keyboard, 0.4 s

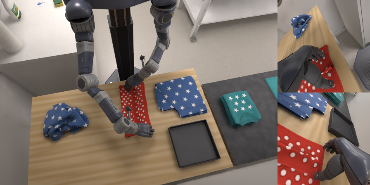R 38 1023 193, -1 100 0, 100 1 2, 78, tips 15 0 125, 21 93 125, 4 93 125, -12 93 122, -28 94 108. L -25 1023 506, 0 100 0, 95 0 31, 78, tips 15 0 124, 21 -93 125, 4 -94 126, -13 -94 121, -28 -94 108. Base. Camera 1852, 1 92 40, 100 -1 0

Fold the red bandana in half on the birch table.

R> d2 x1 L> d1 r1
